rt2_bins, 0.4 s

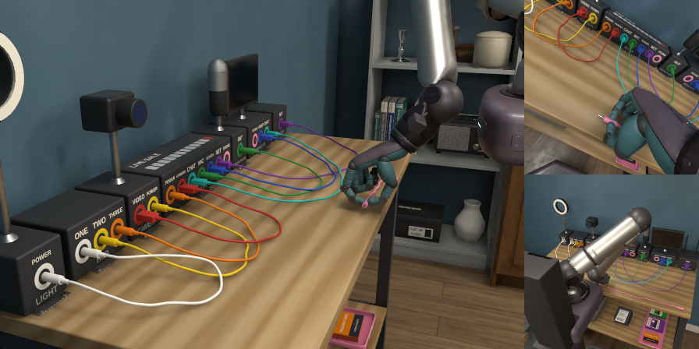R 338 34 809, 0 19 -98, 100 -1 0, 0, tips 18 36 106, 19 55 108, 7 45 63, -10 42 56, -22 41 51. Base. Camera 184 998 1196, 33 -89 -32, -94 -35 0

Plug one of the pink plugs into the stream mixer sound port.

0 169 123 153 128 150 57 255 128 128 128 128 128 128 128 128 128 128 128 128 128 128 128 128 128 128
